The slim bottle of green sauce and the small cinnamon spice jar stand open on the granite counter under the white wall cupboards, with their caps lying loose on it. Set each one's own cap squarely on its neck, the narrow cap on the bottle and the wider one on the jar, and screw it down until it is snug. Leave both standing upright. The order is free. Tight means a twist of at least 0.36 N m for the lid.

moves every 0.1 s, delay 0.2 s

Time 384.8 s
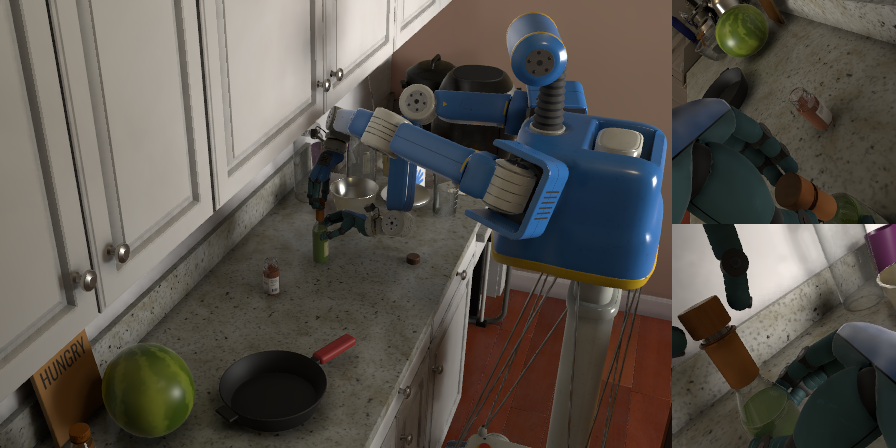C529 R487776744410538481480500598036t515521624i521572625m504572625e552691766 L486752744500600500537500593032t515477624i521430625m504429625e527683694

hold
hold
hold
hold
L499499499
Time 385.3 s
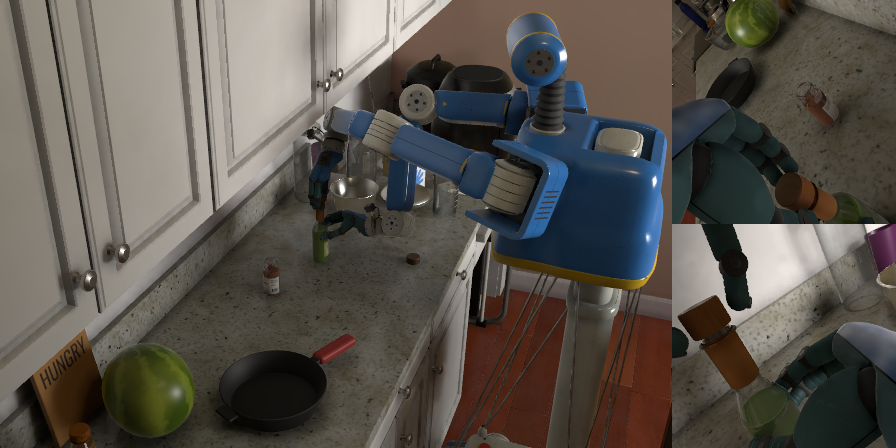C529 R487776744410538481480500598036t515521624i521572625m504572625e552691766 L486752744500600500536500593032t515477624i521430625m504429625e527683694

hold
hold
L500499500
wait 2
Lt500494500i500504500m500505500
hold
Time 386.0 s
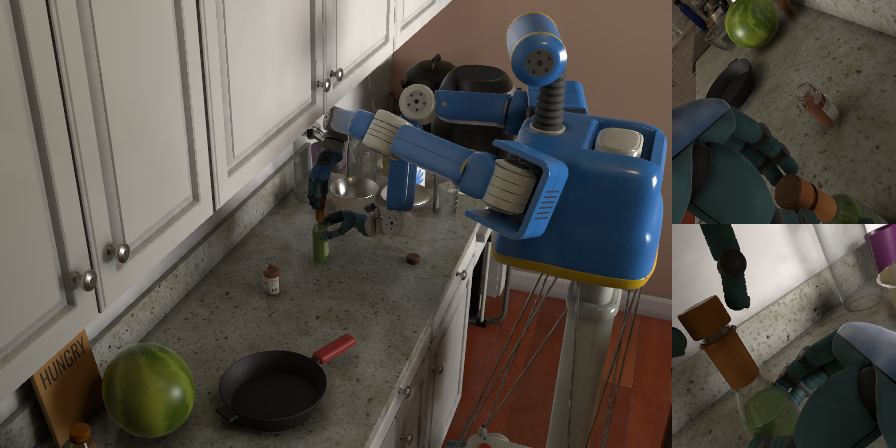C529 R487776744410538481480500598036t515521624i521572625m504572625e552691766 L485752744500600500536500593032t515477624i521430625m504429625e527683694

Li500504500m500505500
L500499499500503500500t500495500i500504500m500505500
L499499499500514500500t500501500i500504500m500505500
L499499499500529500500i499500500m500505500e489478482
L499500499500545500500t500493498i500504499m500502499
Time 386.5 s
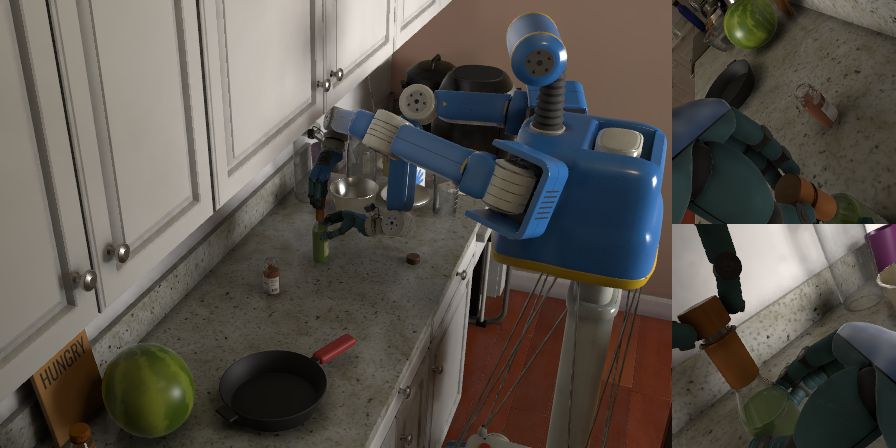C529 R487776744410538481480500598036t515521624i521572625m504572625e552691766 L485752744500600500538500592022t515472625i521434625m504436625e527683694

L500499499500556500500t502476493i499513496m500505498
L500499500500562500500t504463484i499522491m500509495e483468457
L499499500500564500500t504461482i499524490m500512495
L499499499500564500500i499525489m501513494e485479451
L499499499501564500500
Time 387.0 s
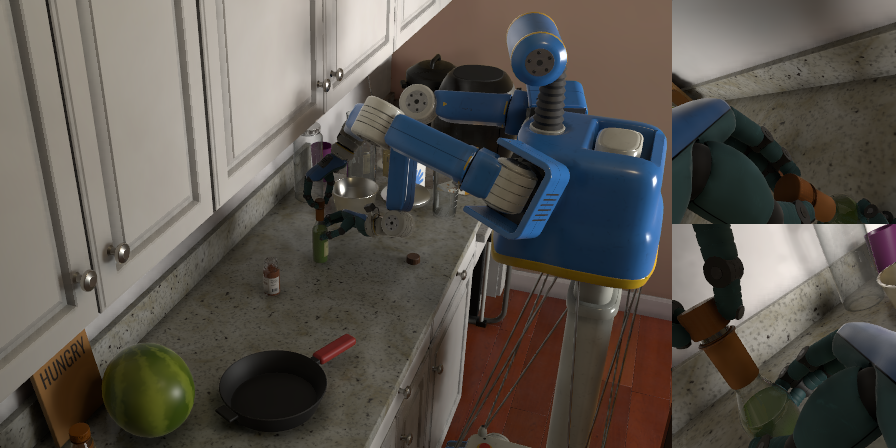C529 R487776744409538481480500598036t515521624i521572625m504572625e552692766 L485752744500600500593500538017t516469624i521436625m504438625e520670680

L499499499501564500500e486495448
L498499499501563500500
L498499500500554500500e493500467
L498499500500544500500
L499499501500537500500
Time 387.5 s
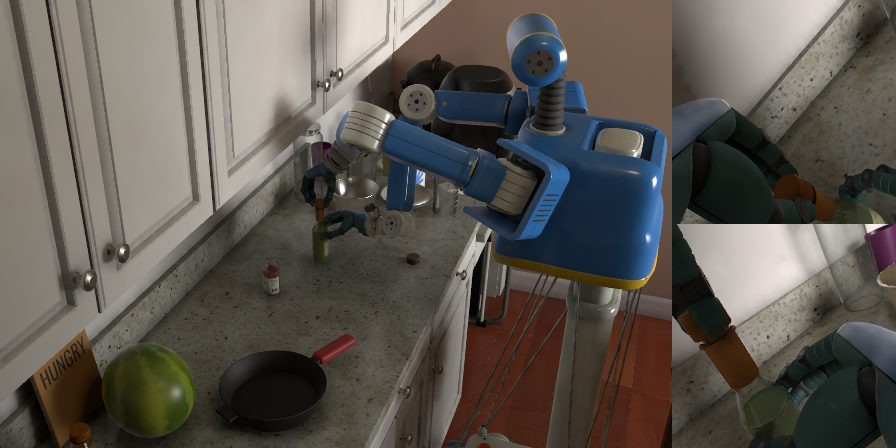C529 R487776744409538481480500598036t515521624i521572625m504572625e552692766 L485752744500600500581500441017t517469624i518436625m504438625e514664657

L498499501501534499500
L498499501501530499500t501463482
L498499500501528500500
L499499500500528500500
L500499501500527500500
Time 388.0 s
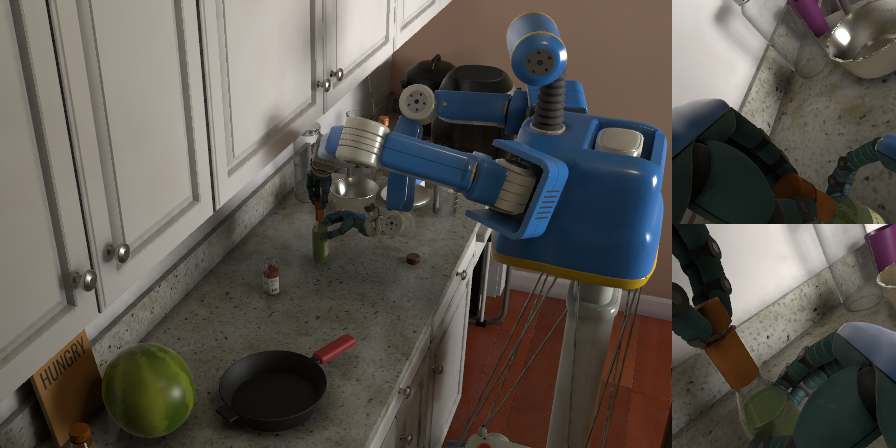C529 R487776744409538482480500598036t516521624i521572625m504572625e552692766 L485752744500600500536500407017t518469624i518436625m504439625e511669648

L500499501500528500500t498463482i502526489m500511495
L500499501500528500500
L500499501500528500500e498527509
L500499501500527500500t495463482i504527488
L500499501500528500500
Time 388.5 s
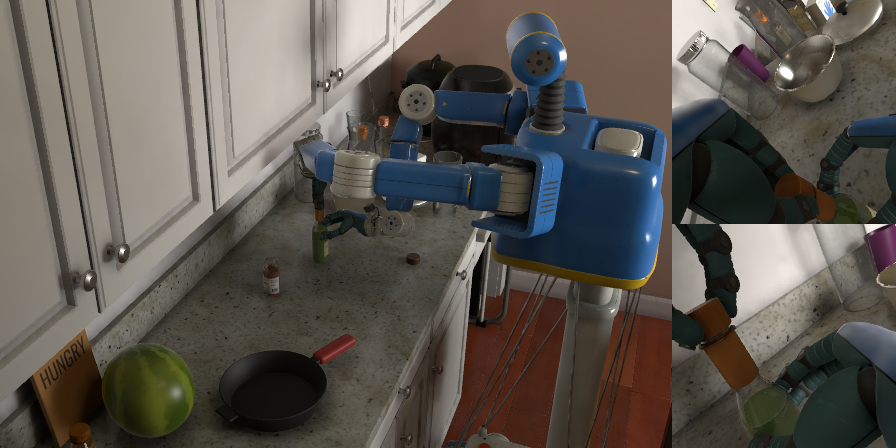C529 R487776744409538482480500598036t516521624i521572625m504572625e552691766 L485752744500600500493500400016t520469624i516436625m503440624e508685644

L501499501500528500500t492464482
L501499501500528500500i498526489
Rt501539485m500489498 L502499501500526500500
L502499501500521500500t490465482i496525489
L502499501500515500500
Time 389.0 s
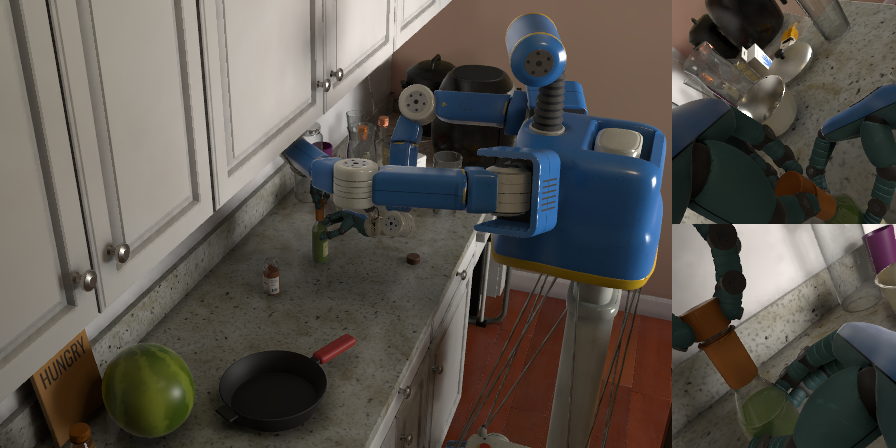C529 R487776744409538483481500598035t516521624i521571625m504571624e552692766 L485752744501600500453501412014t522467623i524436625m502440624e508694651

L501499500500511501500t488467484i498526489m503511495
L500499500500509501500i504528488m503512494
L500499500499509500500t487466483e504500516
L500499500499512500500
L500499500499518500500t487466483i501525489
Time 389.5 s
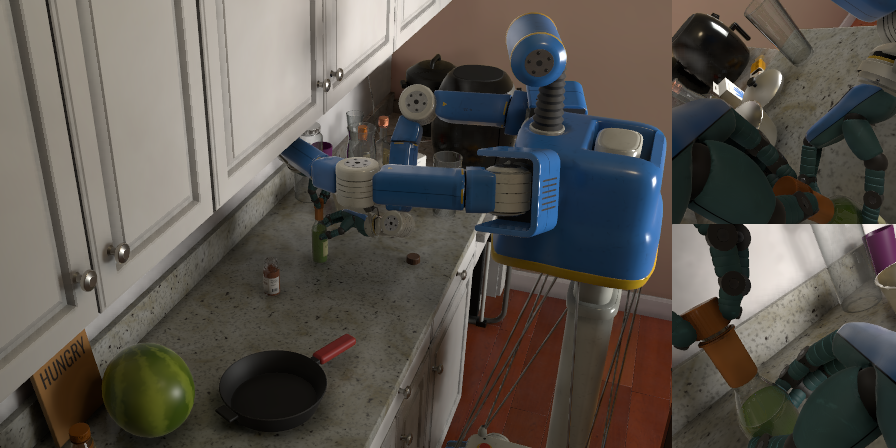C529 R487776744409538483481499598036t516521624i521572625m504571625e552692766 L485752744500600501434501425014t522467623i519437625m503438625e509696659

L500499500500522501500
L500499501500519500500
L501499500500514501500
Rt498538486i499472491m501489497 L500500500500511501500t488468484m502515493
L500500499500510501500t490467483i503521490m502518492
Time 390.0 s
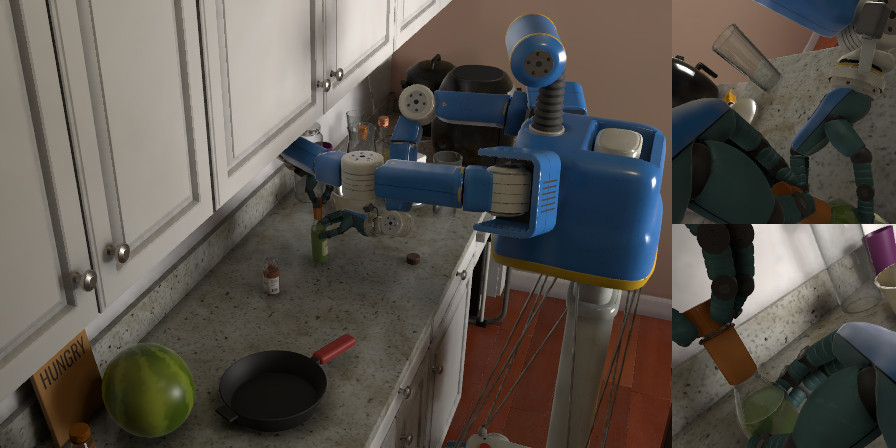C529 R486776745409538483481499598035t517522624i521573625m504571625e552692766 L485752744501600501418501443011t519465623i516441623m503437625e512697669

L500499500500509500500t496473486i502507497
Rt496534487i499468489m501485496 L500499500500508500500t499475488
L501498500500507501500t500475488m500521491
Rt494533487 L502498500500506501500t502476489i499503499
L502498500t503476488i499504499m500520491
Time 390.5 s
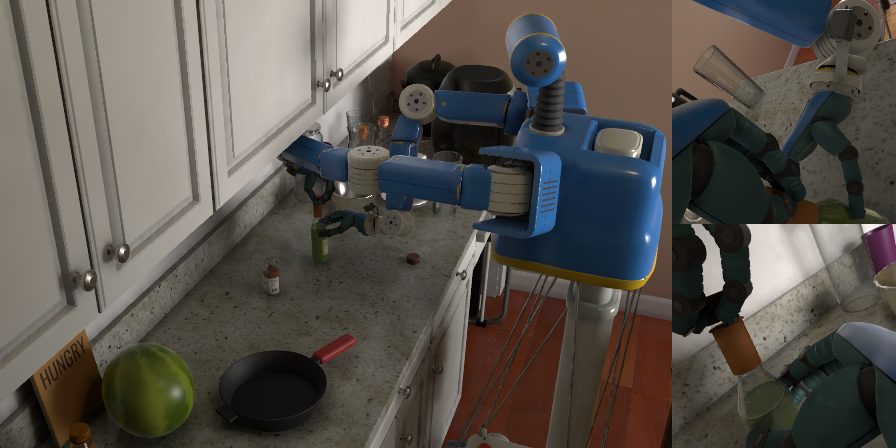C529 R487776746409538482481500598035t520525624i520576626m505573626e552691767 L485753744501600500410501457000t508457621i521458617m505437625e517698679

Lm500521491
Rt493533487 Lt504476488i500505498
Lt512475486m499512495
Rt491532487 L501498500t512475487i500505498m501512495
L501494500500499501500t511478488m501513495
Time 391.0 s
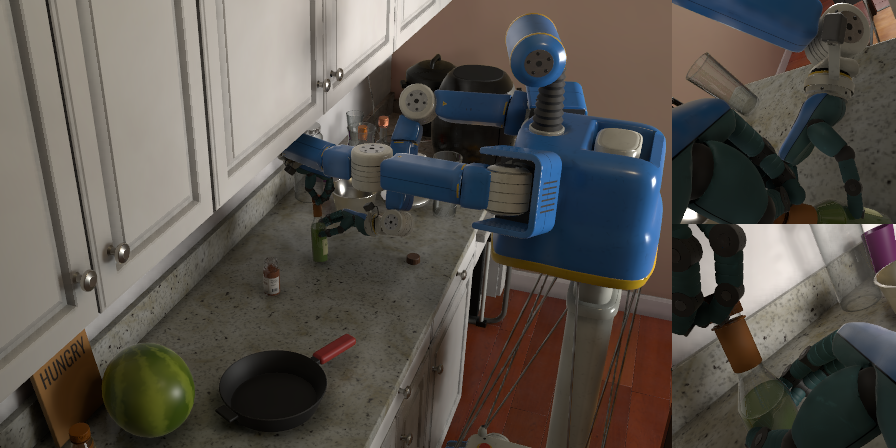C529 R486776746409538482481501598035t520525624i520577626m505573626e552691767 L485753744501600500408501460000t507451618i520460617m503444624e518698681

L501488500t505509507i501488509m500504501
Rt490532487 L501485500i501488508m500505500
Li501491506m500507499
Lt506494497i499503497m500509495
L500497499500499501500t507480489i498513492m501513493
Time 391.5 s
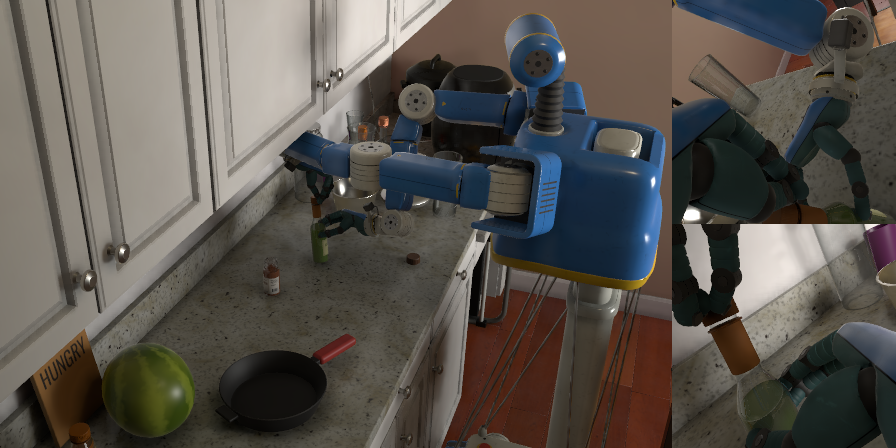C529 R486776745410538481480501598035t519524624i520576626m505573626e552691767 L485749744501600500408500460000t511451622i521454624m504443627e517697680

Rt490533487 L500498500t509470481i498518488m501517490
Lt509473483i498515490
Li498513492
hold
hold
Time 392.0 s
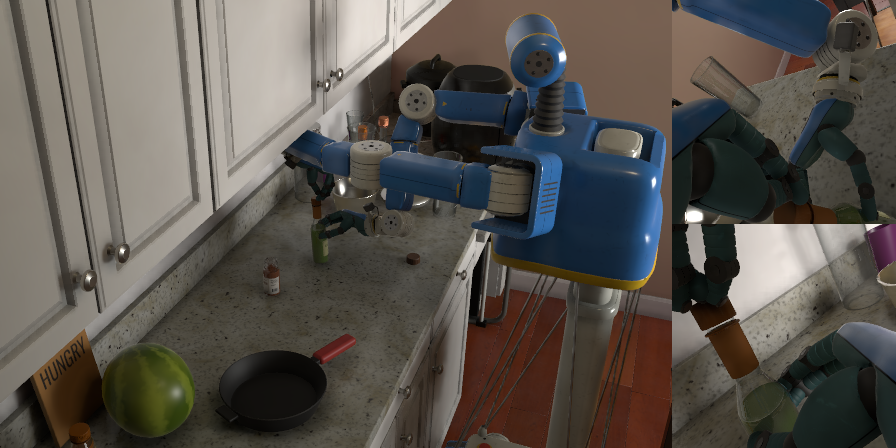C529 R487776744410538481480501598035t517523624i520575626m505572626e552691766 L485748744500600500408500460000t512447620i520460620m509442627e517696680

R500499501500500500500 L501499500500500500500
Rt490535486
hold
R501501500
hold
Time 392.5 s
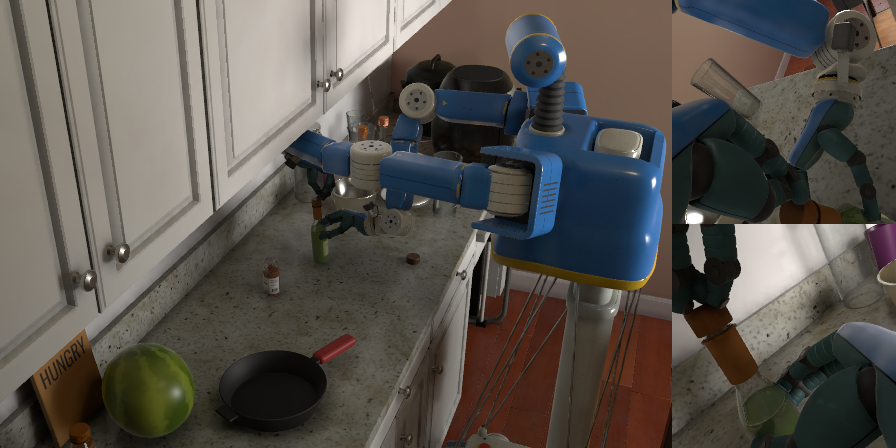C529 R486776744410538481480502598035t514522624i520574626m505572626e552691767 L486748744501600500408501461000t512447620i520459620m510442627e517696680

Lt507476485i498512493m495517491
Rt495535487i501471490 Lt505489493i500502499m495510494
Lt503515502i502482504m496494498
Rt501537487i499474491m500487496 L501500499t502530504i503472506m500486500
Lt502531505i503472505m500481501
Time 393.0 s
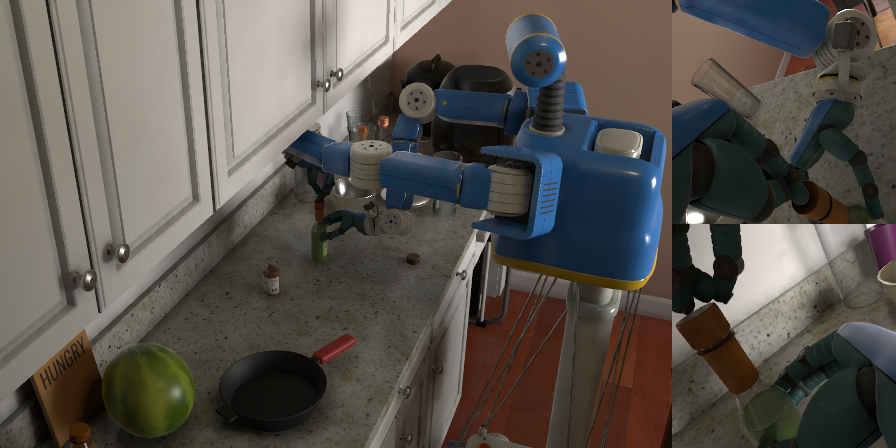C529 R486776744410538480480502598035t509521624i523571625m505572626e552691767 L486748744500600500408500460000t511447620i521459621m504443627e517696680

Lt502528504i503477504m500486500
Rt503537486i498475491 Lt501516501i501480501
Rt504538486 L500500500t501507500i498491500
Li498496500
Rt505538486 Li498501500
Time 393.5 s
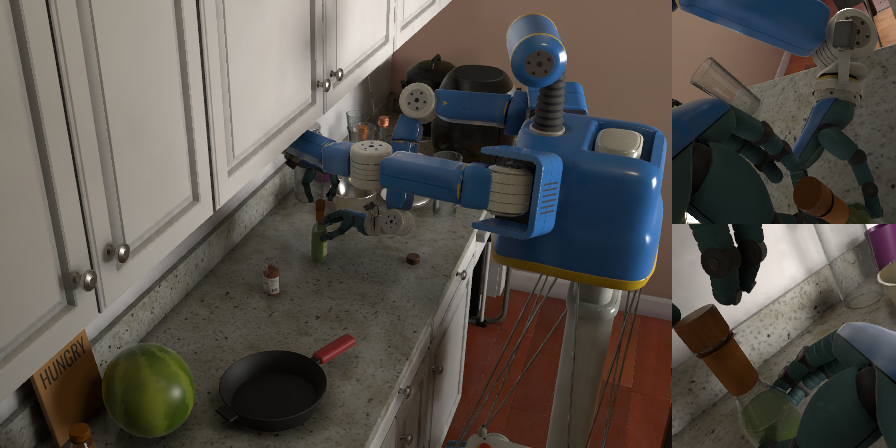C529 R486776744410538481480502598035t509521624i522571625m505572625e552691767 L485749744500600500408500460041t513481624i524425626m504424626e517696680

hold
Lt501499501m500501500
Rt506538486
hold
Lt501500500
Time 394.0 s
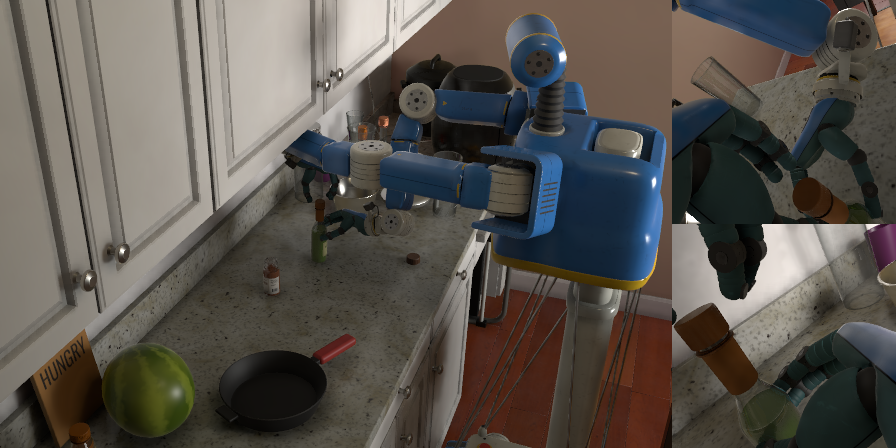C529 R486776744410538481480501598035t510521624i522571625m505572625e552691767 L485748744500600500408500460043t514482624i522424626m504424626e517696680

hold
Rt506538486 L503499498
L504499498
hold
Rt507539486
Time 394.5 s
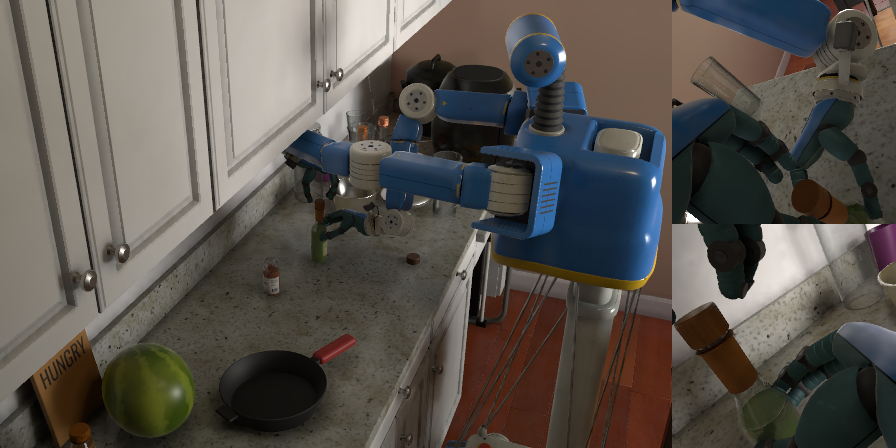C529 R486776744410538481480501598035t511521624i522571625m505572625e552691767 L486748744500600500408500460042t515482624i522424626m504425626e517696680

hold
hold
L500500498500485501500t500498500i499504499m500502499
L499501497500469501500
L497502495500457500500t500494499i499506499m500503499e478499436
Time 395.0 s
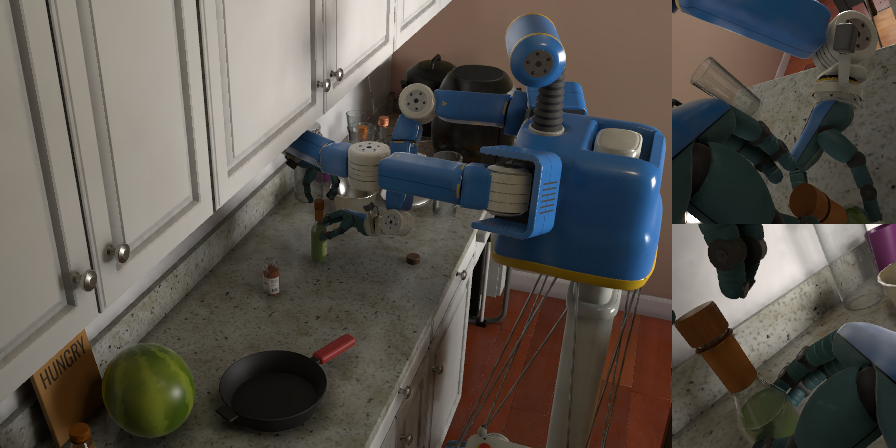C529 R486776744410538481480501598035t512521624i522571625m505571625e552691767 L486749744500600500409500459042t515482624i522424626m504425626e516696678

Rt507539486m499488496 L498502495501454500500t501486497i500509498m500505499e484496442
L499502496501453500500t500499500i500499500m500501500e489490447
L501502499501452500500e494486454
L501502500501452500500m500498501
L501501501501453500500
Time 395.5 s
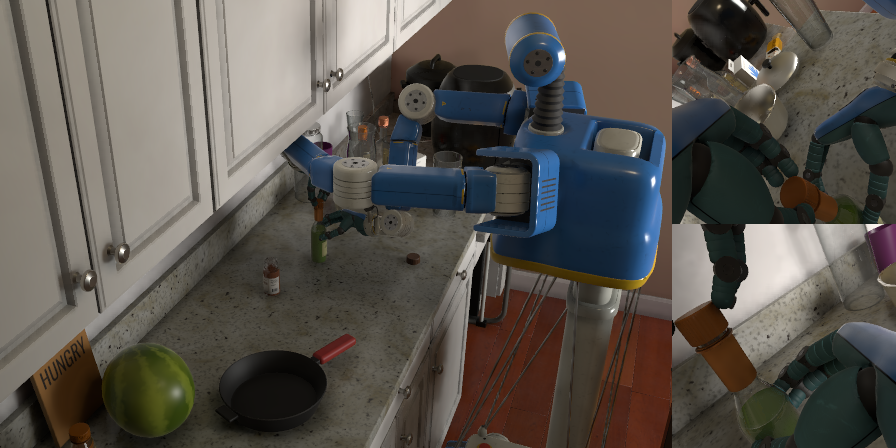C529 R486776744410538481480500598035t513521624i522571625m504571625e552691766 L484750743499600499455499411028t515474623i521431624m504429624e508694653

L502502500501456500500e504459488
L502501500501460500500
L501500500501466500500e509455510
L501500501501478499500
Rt507539485 L501499501
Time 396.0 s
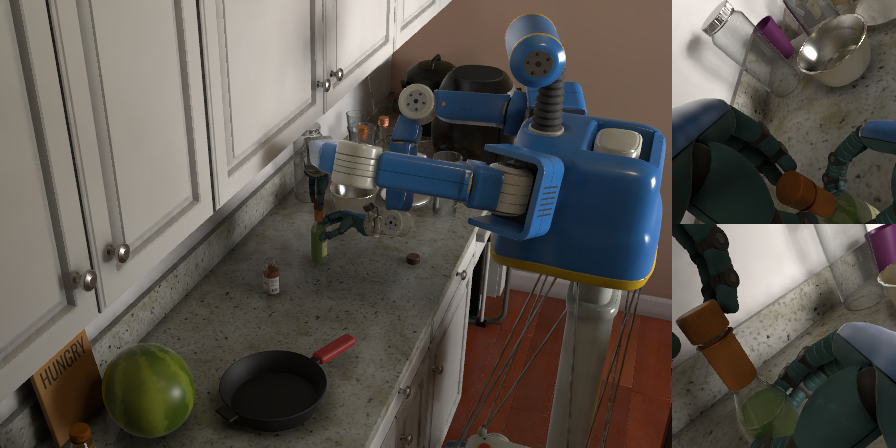C529 R486776744410538481480500598035t514521624i522571625m504571625e552691766 L484752743499600499523499403036t515478624i521428625m504427625e509679643

hold
hold
hold
L502499500t500498500i500501500m500502500
L502499502t500495500i500504500m500505500
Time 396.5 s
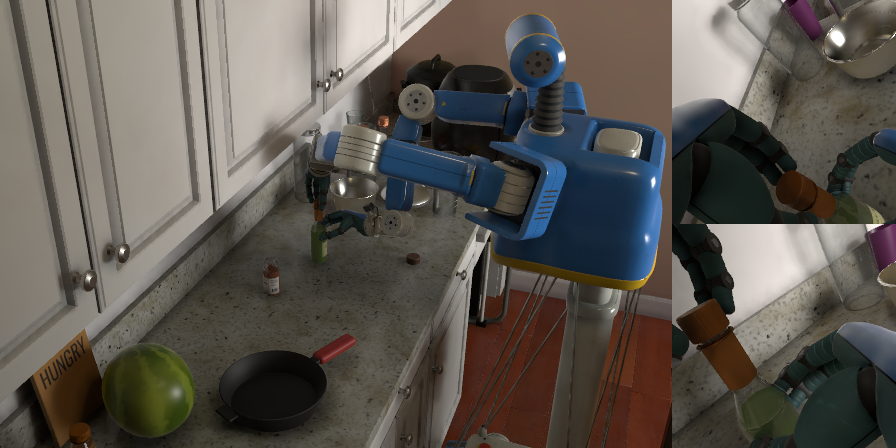C529 R486776744410538481480500598035t514521624i522571625m504571625e552691766 L484752743500600500536500407036t515478624i521427625m504427625e510672645

L502499502500501501500m500505500
L501499502t500496500i500504500m500505500
L501499501500501500500t500496500i500504500m500505500
Li500504500m500505500
L501499500500501500500t500496500i500504500m500505500
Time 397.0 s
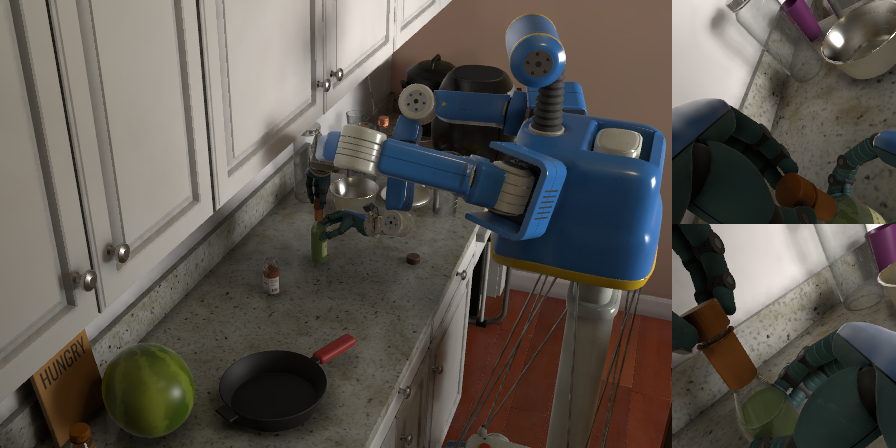C529 R486776744410538481480500598035t514521624i522571625m504571625e552691766 L485752744499600500535500406026t515474624i521432625m504433625e510672646

Lt500501500i500504500m500505500
Rt508539486 Lt500494498i500503499m500502499
L501498500500501500500t502478493i500512496m500506497
Lt504464485i499520492m501510495
R501499500 L501498500t505462483i499523491m501512494
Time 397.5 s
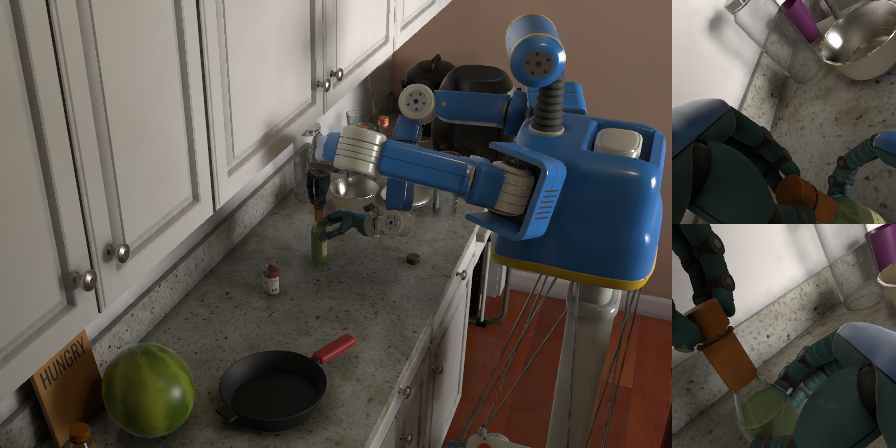C529 R486776744410538481480500598035t515521624i522571625m504571625e552691766 L485752744500600500534500406020t515471624i521436625m504438625e510673646

L501498500500501500500i499524490m501514494
hold
hold
L502498499500502500500
L502499499500510500500
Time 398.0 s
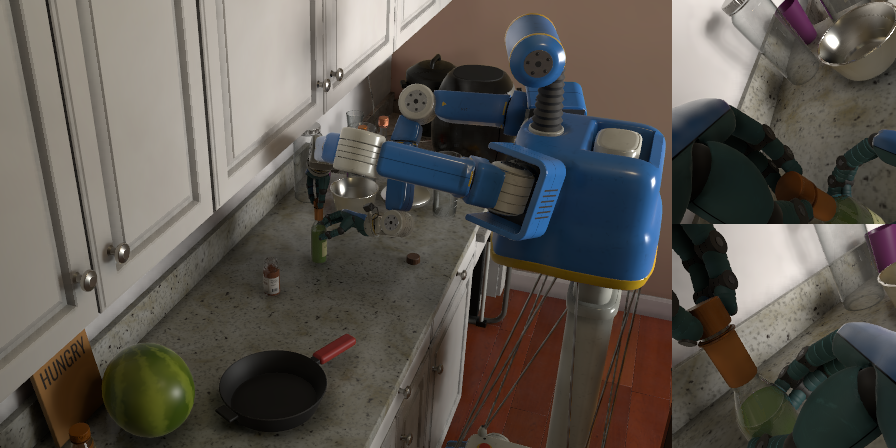C529 R486776744410539481480500598035t516520624i522571625m504570625e552691766 L484752744500600500532500405016t516469624i524436625m504438625e510673646

L502499499500519500500
Rt505540485m501490497 L501499499500526500500
L501499499500527500500
L502499500500528500500
L502499500500527500500e498526510
